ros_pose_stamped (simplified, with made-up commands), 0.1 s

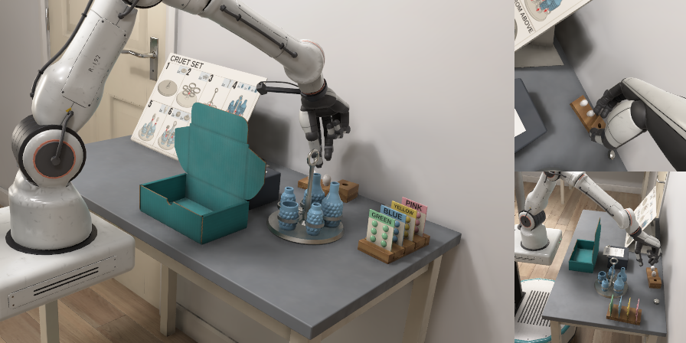R 716 -158 913, 9 -20 -97, 91 41 0, 36, tips 21 38 177, 34 95 178, 9 95 178, -14 58 92, -31 56 83. Base. Camera -476 -986 1388, 71 62 -35, 68 -73 8
pose: {position: {x: 0.7155, y: -0.1579, z: 0.9126}, orientation: {x: 0.537, y: 0.836, z: -0.061, w: 0.094}}
gripper: {position: 0.0356}
thumb: {thumb_x: 0.0208, thumb_y: 0.0379, thumb_z: 0.1768}
index: {index_x: 0.0342, index_y: 0.0949, index_z: 0.1783}
middle: {middle_x: 0.0088, middle_y: 0.0947, middle_z: 0.1775}
ring: {ring_x: -0.0140, ring_y: 0.0582, ring_z: 0.0915}
little: {little_x: -0.0306, little_y: 0.0558, little_z: 0.0833}
base: {forward: 0.0000, left: 0.0000, turn_left: 0.000}

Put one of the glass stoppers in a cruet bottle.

pose: {position: {x: 0.7509, y: -0.1483, z: 0.8996}, orientation: {x: 0.463, y: 0.878, z: -0.036, w: 0.121}}
gripper: {position: 0.0357}
thumb: {thumb_x: 0.0209, thumb_y: 0.0380, thumb_z: 0.1768}
index: {index_x: 0.0333, index_y: 0.0949, index_z: 0.1783}
middle: {middle_x: 0.0087, middle_y: 0.0946, middle_z: 0.1775}
ring: {ring_x: -0.0140, ring_y: 0.0573, ring_z: 0.0935}
little: {little_x: -0.0299, little_y: 0.0558, little_z: 0.0845}
base: {forward: 0.0001, left: 0.0000, turn_left: 0.000}
